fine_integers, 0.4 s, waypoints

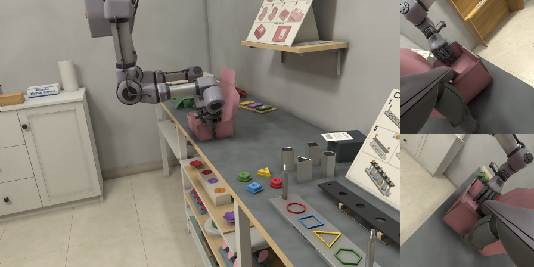R 350 -125 826, 17 8 -98, -5 100 7, 4, tips 16 41 124, 22 61 126, 5 61 127, -12 61 123, -31 63 111. L 355 114 817, 10 -3 -99, 4 100 -2, 96, tips 15 12 123, 25 -97 127, 5 -107 125, -16 -106 122, -39 -101 104. Base. Camera 49 -1466 1318, 17 93 -33, 98 -21 -8
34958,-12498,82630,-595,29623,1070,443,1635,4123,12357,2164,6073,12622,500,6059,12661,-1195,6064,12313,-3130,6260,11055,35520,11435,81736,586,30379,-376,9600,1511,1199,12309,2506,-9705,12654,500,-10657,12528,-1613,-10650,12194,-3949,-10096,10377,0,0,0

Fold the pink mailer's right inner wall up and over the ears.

34871,-12392,82264,-553,29675,630,16,2011,6646,11094,2181,5732,12539,500,5624,12518,-1220,5720,12210,-3088,6234,11052,35311,11618,81000,565,30334,120,9600,1521,1184,12341,2450,-9131,12727,500,-10586,12507,-1616,-10584,12194,-3979,-10151,10350,2,-9,-2
